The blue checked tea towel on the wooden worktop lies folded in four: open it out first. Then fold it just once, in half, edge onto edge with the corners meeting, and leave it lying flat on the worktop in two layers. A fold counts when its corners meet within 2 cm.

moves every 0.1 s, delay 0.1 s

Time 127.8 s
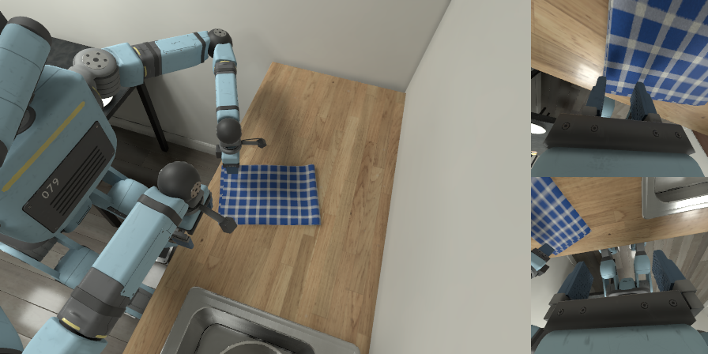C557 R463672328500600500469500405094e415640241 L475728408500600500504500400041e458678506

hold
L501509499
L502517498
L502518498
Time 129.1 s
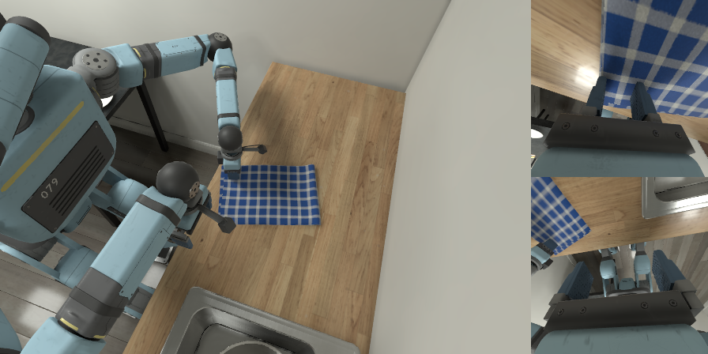C557 R462672328500600500469500405094e415640241 L476735407500600500504500400041e458681505

L500503500e501496499
L500497499500500500490e501496501
L500496497e502498498
L500497495499500500490
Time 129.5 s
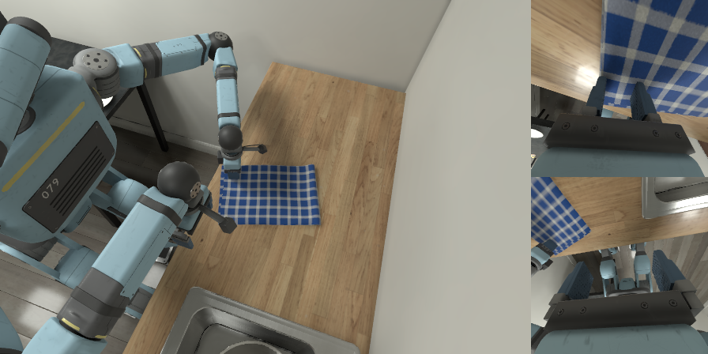C557 R463673328500600500469500405094e415640241 L476734407500600500504500400037e459680505

L500498494499500500490
L500500493500500500483
L500500494
L500500494500500500490
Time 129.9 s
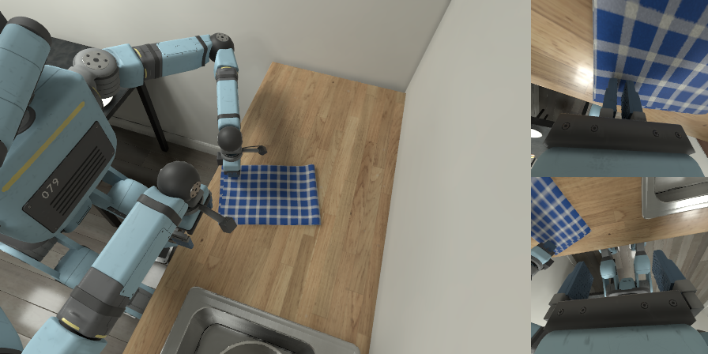C557 R463672328500600500469500405094e415640241 L476733404500600500504500400010e460681503

L500500494
L500500494
hold
L501498498
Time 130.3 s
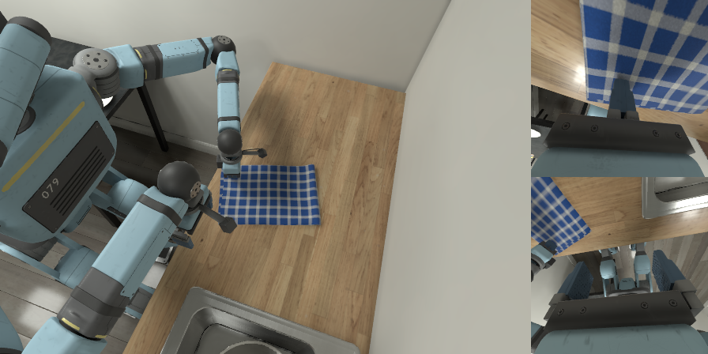C557 R463672328500600500469500405094e415640241 L476733402500600500504500400000e462681501

L504491496
L507484493
L509481491
L510480490
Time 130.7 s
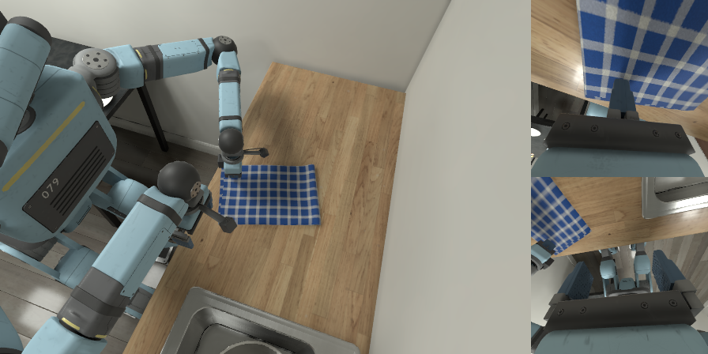C557 R463672328500600500469500405094e415640241 L478730400500600500504500400000e463680499

L508483492
L506488494
L503494498
hold
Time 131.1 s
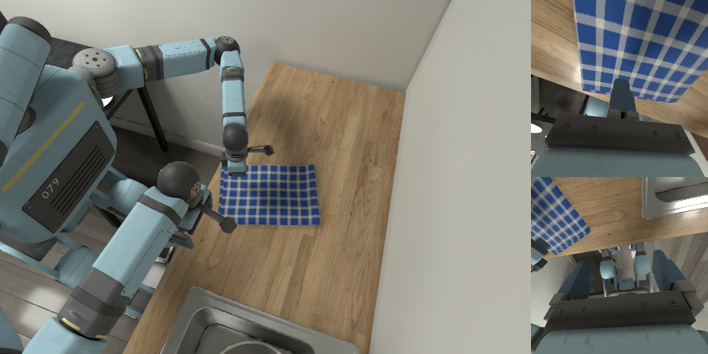C557 R463672328500600500469500405094e415640241 L481722396500600500504500400000e466678496

L500500500
hold
L499501502500500500524
L494505511
L488509521500500500540
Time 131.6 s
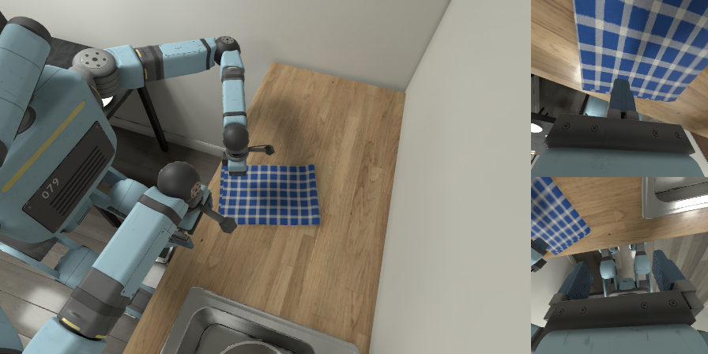C557 R463672328500600500469500405094e415640241 L481722397500600500504500400000e466678496

L487509522
L490507518
L494504509
L498501503
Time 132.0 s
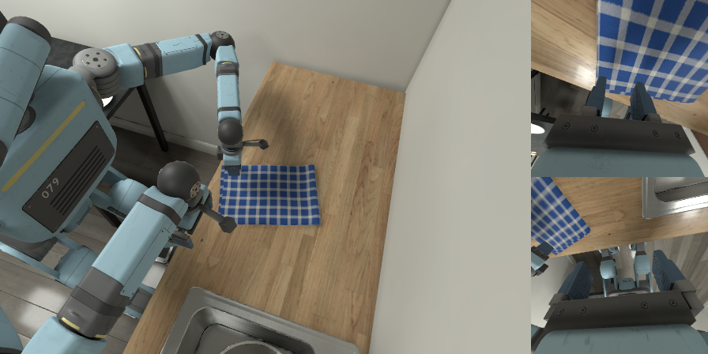C557 R463672328500600500469500405094e415640241 L476725405500600500504500400040e460678504

hold
R500500500
L500501499
L499509499
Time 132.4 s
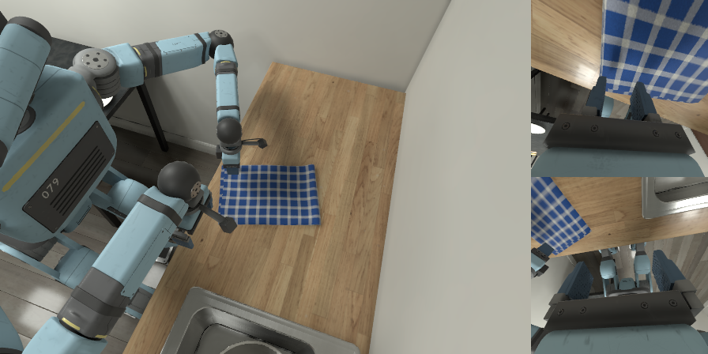C557 R463672328500600500469500405094e415640241 L476726406500600500504500400040e459678505

L498517500e500503498
L498518500
L499514500
L500511500
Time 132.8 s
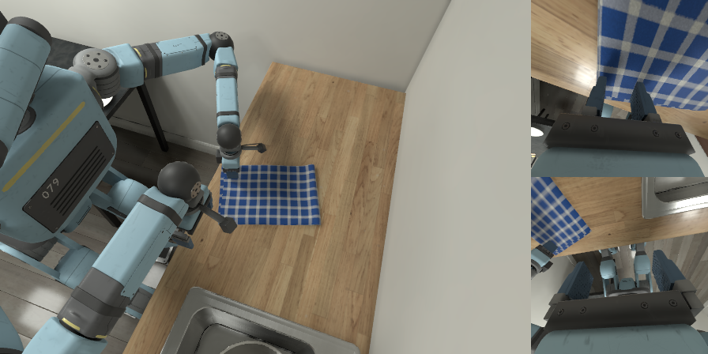C557 R463672328500600500469500405094e415640241 L475732405500600500504500400040e459680504

L500508500
L500504500
L500502500
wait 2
L500501500
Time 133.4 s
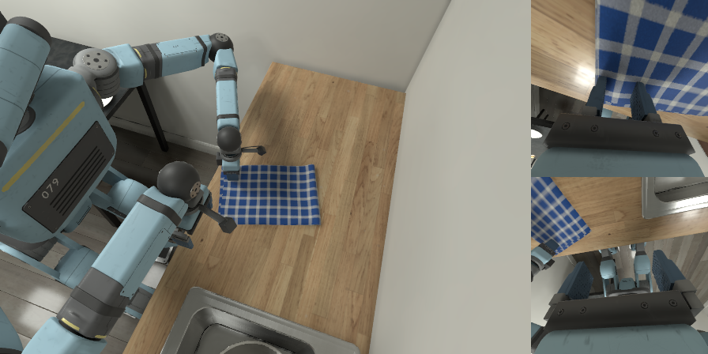C557 R462672328500600500469500405094e415640241 L475735406500600500504500400040e459681504

L500500499500500500490
L500500497
L500500495500500500490
L500500494500500500490
L500500493500500500490
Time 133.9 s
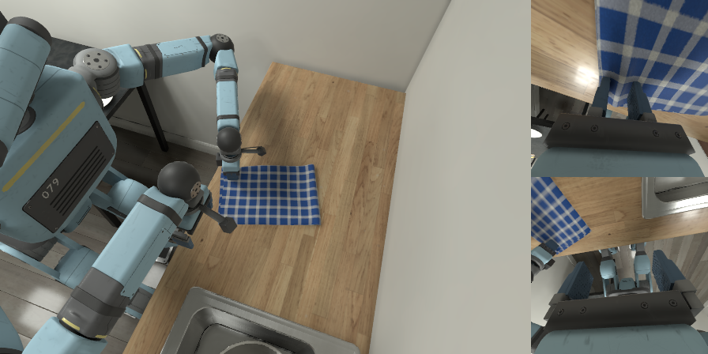C557 R463672328500600500469500405094e415640241 L475734404500600500504500400030e460681503

L500500493500500500490
L501501494500500500490
L501501494500500500490
L500500494500500500490
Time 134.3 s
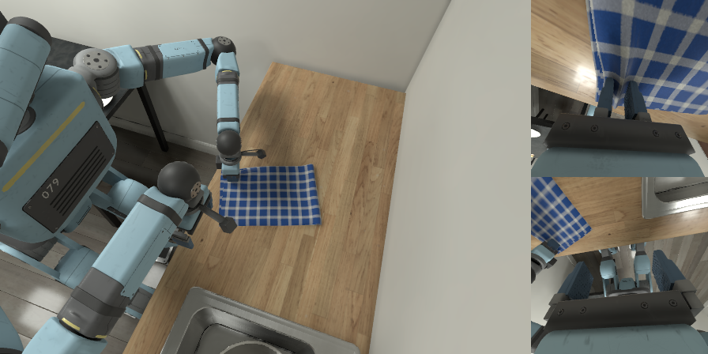C557 R463672328500600500469500405094e415640241 L475734402500600500504500400021e462682501

L500500497499500500495
L501498498499500500495
L503492496
L507485493
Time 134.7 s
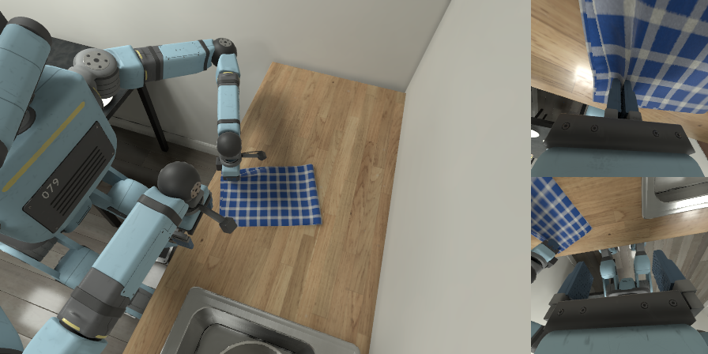C557 R463672328500600500469500405094e415640241 L475734400500600500504500400003e462682499

L510480491
L510480491
L508483492
L505488494
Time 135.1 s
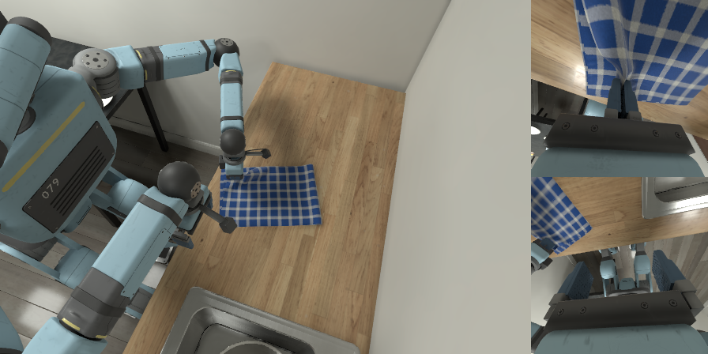C557 R463672328500600500469500405094e415640241 L479726397500600500504500400003e465680496

L503494497
L501498499
hold
hold
hold
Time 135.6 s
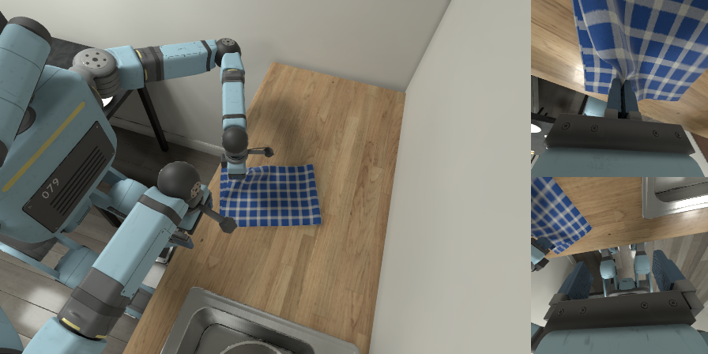C557 R463672328500600500469500405094e415640241 L481723395500600500504500400003e467679494

L502499499
L511496493e505495493
L521492486
L530491480
L537493476
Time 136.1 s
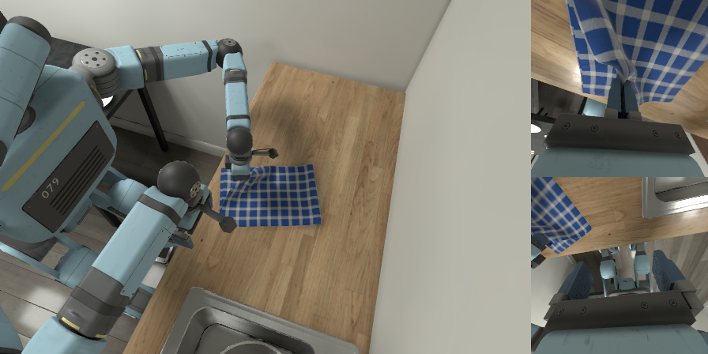C557 R463672328500600500469500405094e415640241 L485721392500600500504500400003e469678491

L539502474
L537512474
L533519476e510505469
L528520480
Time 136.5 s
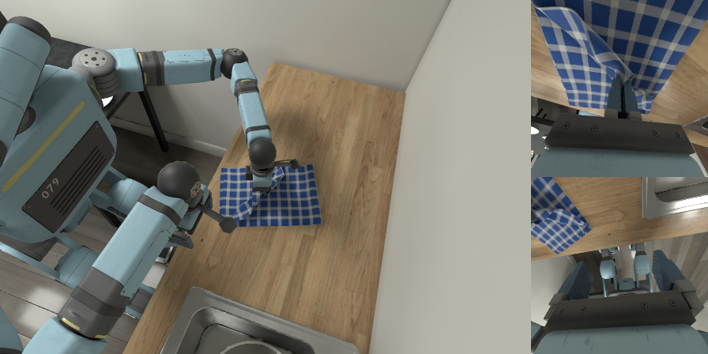C557 R463672328500600500469500405094e415640241 L502722381499600500504500400003e475679478

L521516485
L514511490500500499527
L507506495
hold
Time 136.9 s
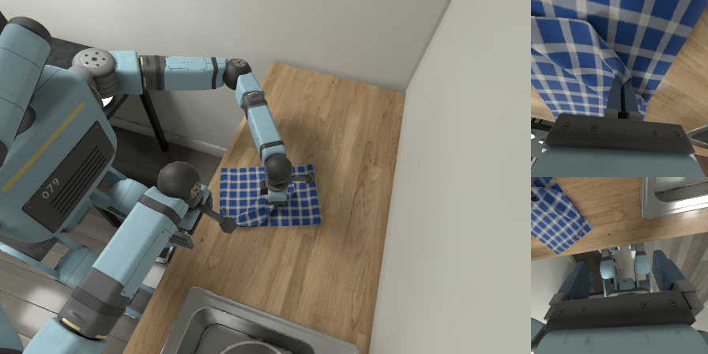C557 R463672328500600500469500405094e415640241 L512728375500600500504500400007e477681469

hold
L500500501
hold
hold
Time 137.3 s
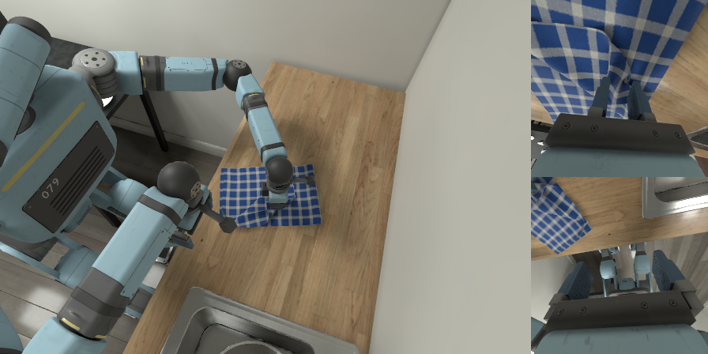C557 R463672328500600500469500405094e415640241 L512729374500600500504500400030e477681468

hold
L498485501500500500509
L494471504500500500510
L481474515
L465487527e491493533
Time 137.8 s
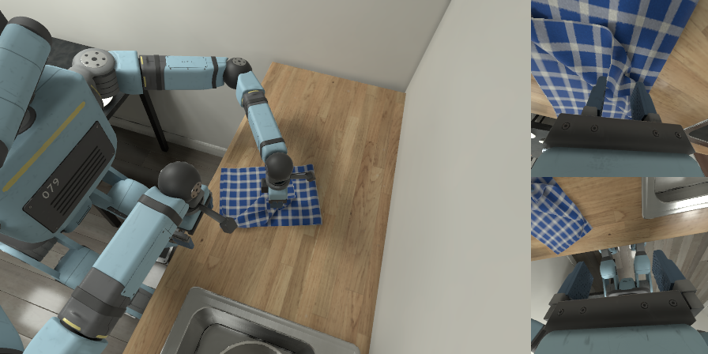C557 R463672328500600500469500405094e415640241 L511723375500600500504500400040e477679470

L458496534e487496539
L457499534e484499541
L456501534e483498537
L457502534
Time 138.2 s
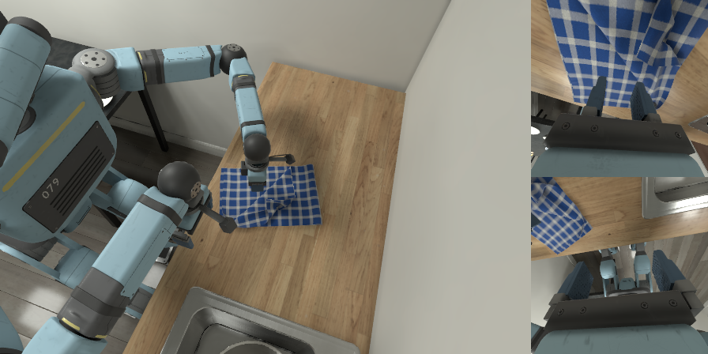C557 R463672328500600500469500405094e415640241 L494719388501600500504500400040e472677486

L459505532
L463508529
L477514518
L491518507
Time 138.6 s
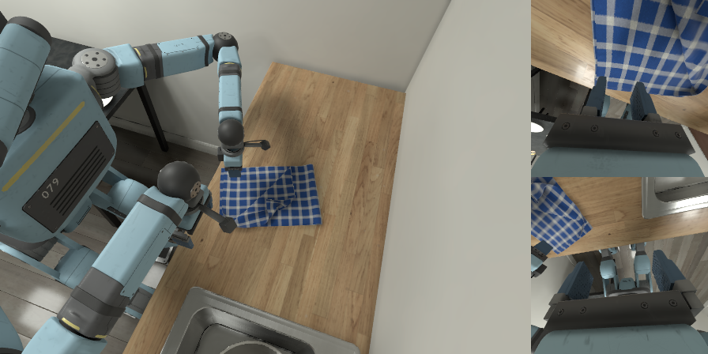C557 R463672328500600500469500405094e415640241 L476721401501600500504500400040e463677501

L498513501
hold
hold
L500500500
